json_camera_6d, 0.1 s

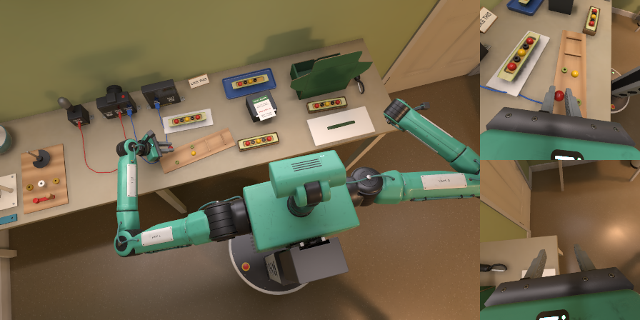R 695 -165 1380, 56 7 83, 33 90 -30, 57. L -317 -57 1481, 66 -6 75, 39 88 -28, 20. Base. Camera 1461, -2 -31 -95
{"right": {"position": [0.695, -0.165, 1.380], "rotation": [0.762, -0.436, -0.479, 0.326, 0.897, -0.299], "gripper": 0.057}, "left": {"position": [-0.317, -0.057, 1.481], "rotation": [0.642, -0.474, -0.603, 0.388, 0.879, -0.277], "gripper": 0.020}, "base": [0.000, 0.000, 0.000]}

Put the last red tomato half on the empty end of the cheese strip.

{"right": {"position": [0.695, -0.165, 1.380], "rotation": [0.762, -0.436, -0.478, 0.326, 0.897, -0.299], "gripper": 0.057}, "left": {"position": [-0.286, -0.096, 1.471], "rotation": [0.657, -0.435, -0.616, 0.348, 0.900, -0.264], "gripper": 0.018}, "base": [0.000, 0.000, 0.000]}
